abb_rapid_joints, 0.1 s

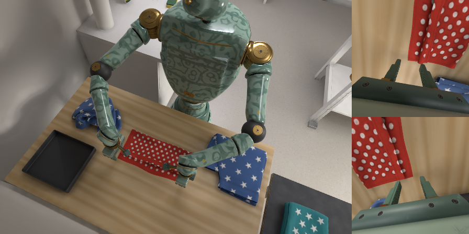R joints 75 29 -84 69 102 -95 -21, 559 -206 66, 0 0 -100, 100 0 0, 50. L joints 74 21 -84 69 101 -97 -12, 547 133 63, 0 0 -100, -100 0 0, 50. Torso joints 359. Base. Camera 827 155 1090, -48 -15 -86, -38 92 5
T_ROB_R: MoveAbsJ [74.7,29.0,-84.2,69.1,102.4,-94.6,-20.6], vmax, fine, tool0;
T_ROB_R: g_MoveTo 49.9;
T_ROB_L: MoveAbsJ [74.1,20.9,-84.4,68.8,101.0,-96.7,-12.3], vmax, fine, tool0;
T_ROB_L: g_MoveTo 49.9;
Set_torso [358.5];
Set_base [0.0,0.0,0.0];

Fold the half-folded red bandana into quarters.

T_ROB_R: MoveAbsJ [77.1,33.8,-83.9,77.4,103.6,-96.8,-16.4], vmax, fine, tool0;
T_ROB_L: MoveAbsJ [76.8,25.1,-84.4,76.7,102.9,-99.7,-7.5], vmax, fine, tool0;
Set_base [-0.1,0.1,0.0];
